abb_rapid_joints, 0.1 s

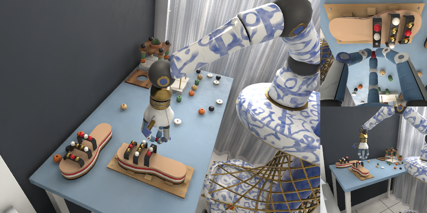R joints -67 49 -30 82 27 56 57, 428 402 915, 1 0 -100, 89 -45 1, 9, tips 0 -13 146, 11 6 146, -11 6 146. Torso joints 565. Base. Camera 228 874 1490, 29 -70 -65, -90 -43 6
MoveAbsJ [-66.8,49.4,-30.4,82.0,27.1,55.9,56.5], vmax, fine, tool0;
g_MoveTo 9.2;
Set_thumb [0.0,-12.6,146.0];
Set_index [11.0,6.1,146.1];
Set_middle [-11.3,5.9,145.7];
Set_torso [565.0];
Set_base [0.0,0.0,0.0];

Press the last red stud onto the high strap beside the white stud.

MoveAbsJ [-66.0,51.6,-29.9,78.1,27.5,57.1,57.5], vmax, fine, tool0;
g_MoveTo 0.0;
Set_thumb [0.0,-9.7,144.7];
Set_index [6.5,3.5,143.8];
Set_middle [-6.3,4.9,144.7];
Set_base [0.0,0.2,0.0];
